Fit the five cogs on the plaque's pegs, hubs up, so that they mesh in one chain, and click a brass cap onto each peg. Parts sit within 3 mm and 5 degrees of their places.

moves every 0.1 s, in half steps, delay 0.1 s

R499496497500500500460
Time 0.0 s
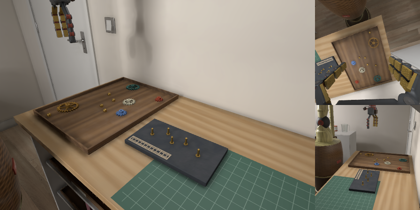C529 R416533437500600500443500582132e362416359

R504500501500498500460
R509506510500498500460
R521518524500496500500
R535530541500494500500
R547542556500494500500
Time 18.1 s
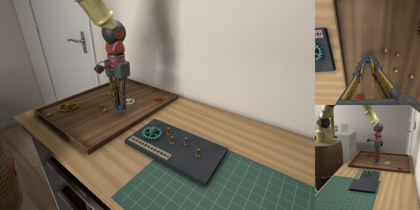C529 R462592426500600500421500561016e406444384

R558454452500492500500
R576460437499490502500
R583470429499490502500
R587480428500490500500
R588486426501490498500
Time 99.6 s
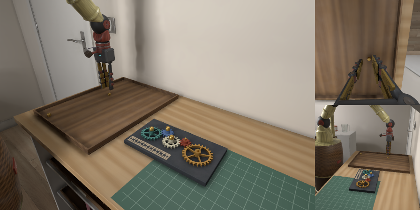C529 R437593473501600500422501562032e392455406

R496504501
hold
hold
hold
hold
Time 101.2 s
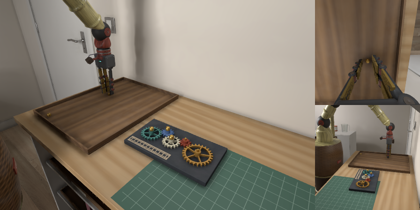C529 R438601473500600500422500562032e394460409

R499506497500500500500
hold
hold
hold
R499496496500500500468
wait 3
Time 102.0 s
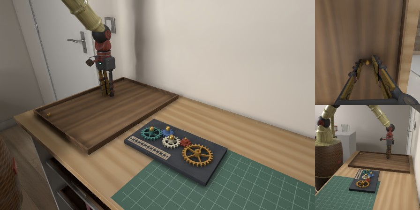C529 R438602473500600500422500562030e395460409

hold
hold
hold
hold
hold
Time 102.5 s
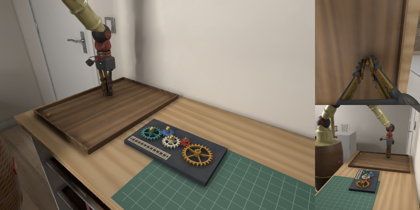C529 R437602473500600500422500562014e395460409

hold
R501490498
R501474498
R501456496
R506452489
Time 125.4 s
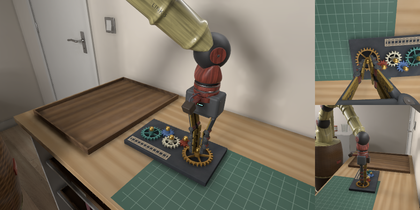C529 R530595361501600501421500562014e440469350

hold
hold
hold
hold
R498488499
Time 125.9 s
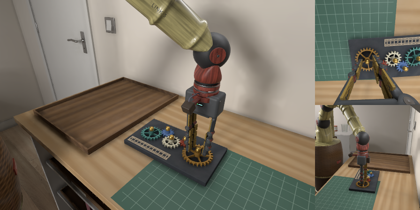C529 R530595361500600501421500562034e440469350

R498468499
R498450499
R499446496
R503448484
R513442462
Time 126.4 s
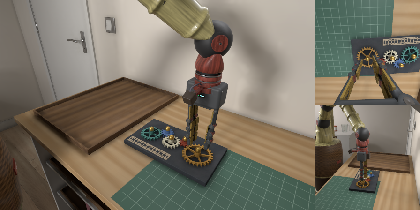C529 R530586360501600501421500562034e438464349

R525436439
R536440419
R537454409
R538468407
R534478417
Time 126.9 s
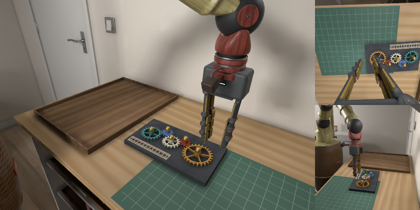C529 R538573342500600501421500562034e440465339

R527488431
R519498449
R511504468
R503506484
R500502494
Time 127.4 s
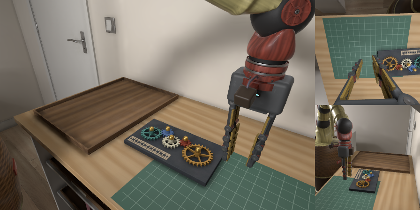C529 R544572327500600501421500562034e444470333

hold
hold
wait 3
R497494501
hold
hold
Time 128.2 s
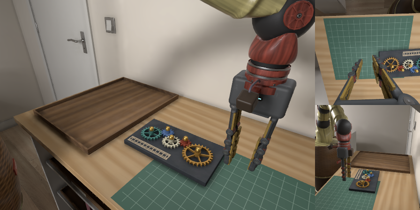C529 R544573327500600501421500562034e444470333

hold
hold
hold
hold
hold
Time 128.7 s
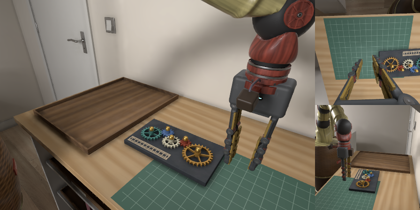C529 R545573327500600501421500562034e444470333

hold
hold
hold
hold
hold
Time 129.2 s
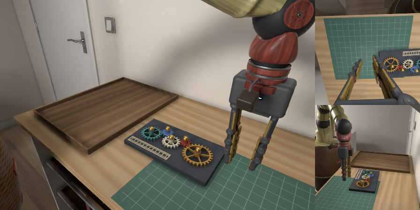C529 R545573327500600501421500562034e444470333

done
